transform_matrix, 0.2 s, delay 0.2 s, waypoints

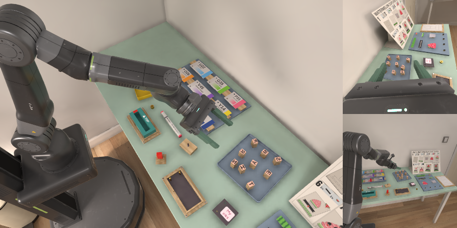R 615 -339 1008, 46 -71 -53, -87 -49 -10, 76. Base. Camera 378 -638 1651, 17 56 -81, 90 -43 -11
matrix: 0.189 -0.865 0.464 0.615 -0.505 -0.491 -0.709 -0.339 0.842 -0.100 -0.530 1.008; gripper: 0.076
base: 0.000 0.000 0.000

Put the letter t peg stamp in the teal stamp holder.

matrix: -0.018 -1.000 0.002 0.647 -0.613 0.009 -0.790 -0.423 0.790 -0.015 -0.613 0.939
base: -0.001 0.001 0.000
